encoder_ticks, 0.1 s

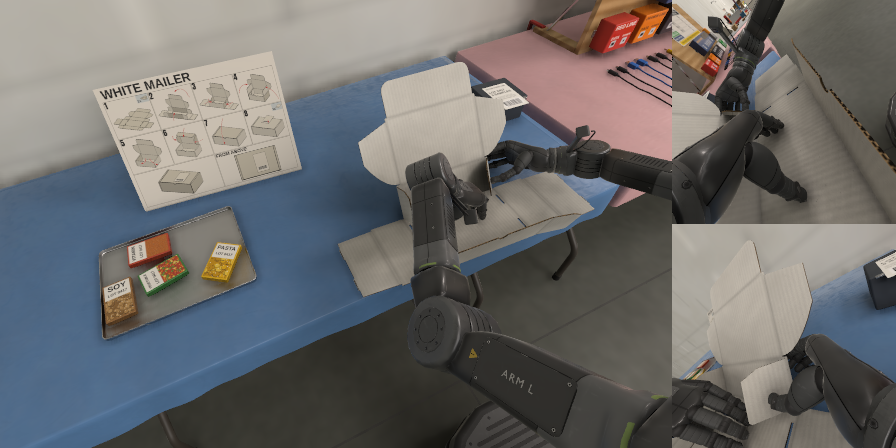R joints 47 23 -48 45 138 -37 -24, 636 -100 810, 1 95 -32, 100 0 5, 49, tips 15 14 124, 21 79 126, 4 77 126, -12 78 122, -27 83 111. L joints 50 11 -41 61 69 -75 -61, 541 32 776, 1 -3 -100, -7 100 -3, 96, tips 15 11 123, 21 -104 125, 4 -103 126, -13 -105 122, -27 -102 104. Torso joints 284. Base. Camera 141 470 1454, 60 -20 -77, -39 -92 -6
2581,2308,1501,2559,3616,1622,1771,49,15,14,124,21,79,126,4,77,126,-12,78,122,-27,83,111,2622,2174,1585,2738,2829,1195,1349,96,15,11,123,21,-104,125,4,-103,126,-13,-105,122,-27,-102,104,284,0,0,2048

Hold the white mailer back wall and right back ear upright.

2563,2305,1505,2593,3616,1644,1783,41,15,17,124,21,74,126,4,72,126,-12,73,122,-28,90,109,2624,2169,1576,2726,2816,1196,1357,96,15,9,123,21,-104,125,2,-106,127,-12,-105,122,-28,-103,103,284,0,0,2048
